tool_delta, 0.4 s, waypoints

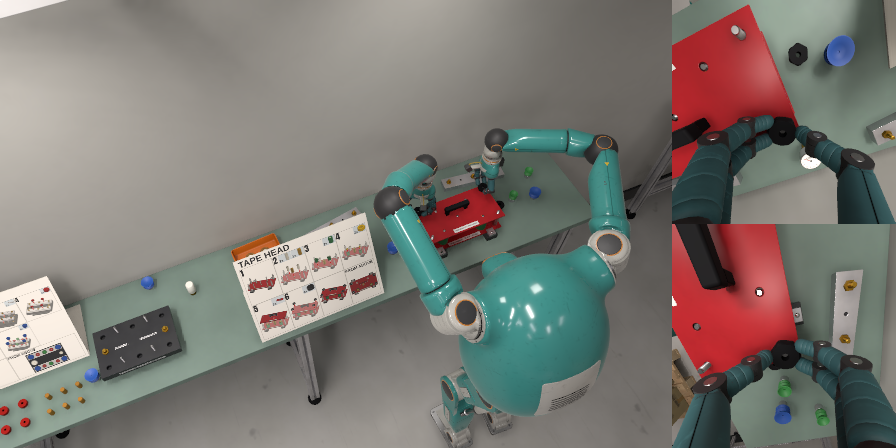R 437 1662 1240, 0 100 0, -22 0 98, 23, tips 0 -20 144, 12 20 146, -12 19 146. L 210 1662 1147, -1 100 1, -100 -2 5, 23, tips 0 20 145, 12 -19 146, -12 -20 146. Base. Camera 2639, -3 83 55, 100 4 0

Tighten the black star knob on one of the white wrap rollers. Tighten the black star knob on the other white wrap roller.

R502501499501500607485t500518493i500487496m500487496 L498500500500500607485t500483493i500513496m500514495 B500500500
